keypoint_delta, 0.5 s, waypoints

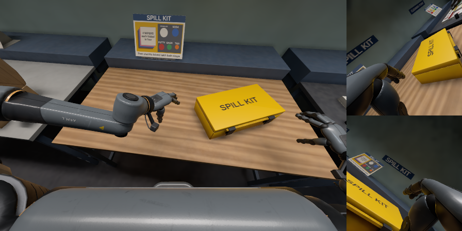R 558 445 243, -13 71 69, -13 -70 70, 96, tips 17 -13 122, 29 104 124, 6 107 125, -18 107 121. L -23 420 320, 17 96 21, -62 27 -74, 96, tips 17 13 122, 29 -106 124, 6 -107 125, -13 -40 67. Base. Head 0 55. Camera 656, 0 82 57, 100 0 0

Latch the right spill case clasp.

done
